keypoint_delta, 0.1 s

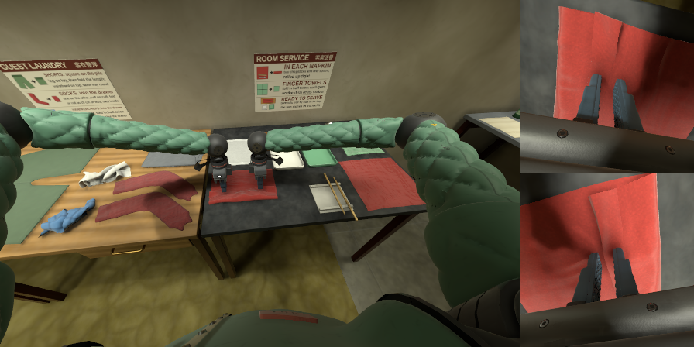R -1 604 505, 2 98 -18, 10 -18 -98, 16. L -160 604 488, 2 99 -17, -10 17 98, 16. Base. Head -7 46. Camera 1429, 0 72 69, 100 0 0

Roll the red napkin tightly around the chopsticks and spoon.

R500498499499501506500500497 L501498499499501506500500497 B500500500 E500500
